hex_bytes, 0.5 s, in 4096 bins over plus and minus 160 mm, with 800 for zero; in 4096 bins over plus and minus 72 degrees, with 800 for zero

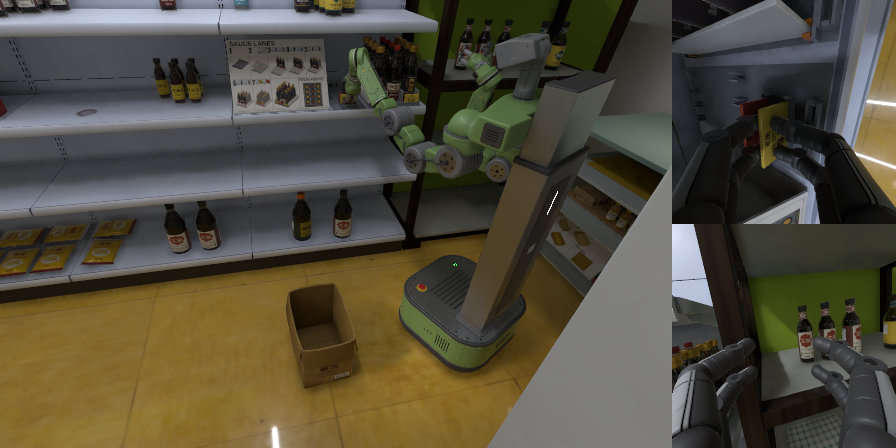R 596 334 1684, 0 -17 99, 99 11 2, 64, tips 18 -40 146, 18 40 147, -18 41 146, -18 -40 147. L 71 547 1677, -12 82 56, 18 57 -80, 0, tips 19 -8 137, 18 -22 147, -18 -22 147, -18 -4 139. Base. Camera 1489, 2 60 80, 100 -3 0

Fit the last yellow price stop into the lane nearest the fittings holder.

8008008008008008007D88008008008008008008008008008008008007FD76071F800800800FFF8008008008007EA8068007E6802800800800800800800
